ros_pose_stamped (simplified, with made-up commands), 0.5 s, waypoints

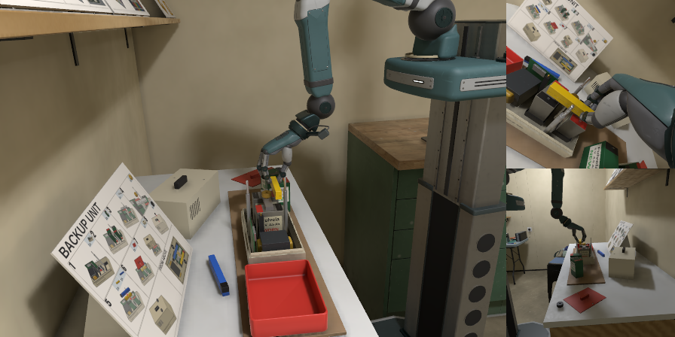R 504 -4 168, 13 5 -99, 98 -13 12, 10, tips 15 34 124, 21 60 125, 4 60 125. Camera 785 1007 587, -20 -92 -35, -97 23 -5
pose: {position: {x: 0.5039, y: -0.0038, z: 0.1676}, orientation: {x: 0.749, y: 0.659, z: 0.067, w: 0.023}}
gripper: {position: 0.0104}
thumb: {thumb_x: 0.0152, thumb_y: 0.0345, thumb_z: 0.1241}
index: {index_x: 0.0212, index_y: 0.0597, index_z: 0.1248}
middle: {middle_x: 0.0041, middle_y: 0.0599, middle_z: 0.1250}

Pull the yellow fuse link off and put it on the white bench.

pose: {position: {x: 0.4979, y: -0.0356, z: 0.1957}, orientation: {x: 0.749, y: 0.659, z: 0.067, w: 0.024}}
gripper: {position: 0.0000}
thumb: {thumb_x: 0.0173, thumb_y: 0.0524, thumb_z: 0.1171}
index: {index_x: 0.0202, index_y: 0.0487, index_z: 0.1208}
middle: {middle_x: 0.0041, middle_y: 0.0529, middle_z: 0.1219}
